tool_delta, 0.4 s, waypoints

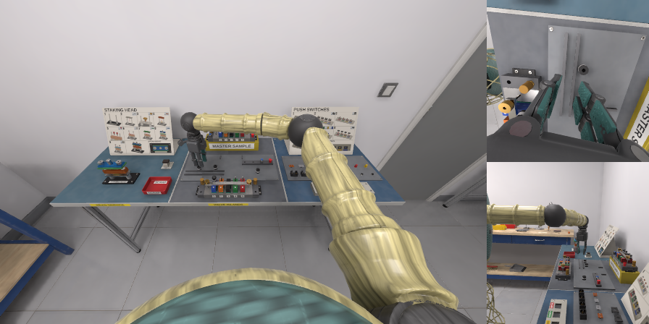R -233 582 655, 1 100 0, 20 0 98, 33. Head -10 42. Camera 679, 0 67 74, 100 0 0

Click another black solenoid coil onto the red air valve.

R535527546499501526501
